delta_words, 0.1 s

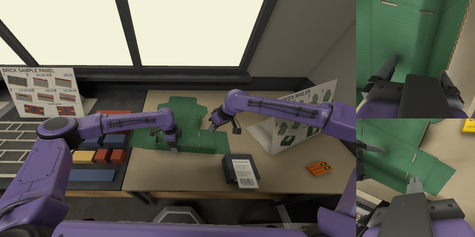R 168 516 369, -23 97 7, 85 16 51, 2. L -4 608 344, 26 97 -3, -8 -1 -100, 93. Base. Head 2 50. Camera 1426, 0 76 65, 100 0 0

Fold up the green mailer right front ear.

R right 3 down 2 near 44 tipaway 2 ccw 12 tipright 1 close 2 L down 11 tipnear 2 open 1 B500500500 E500500
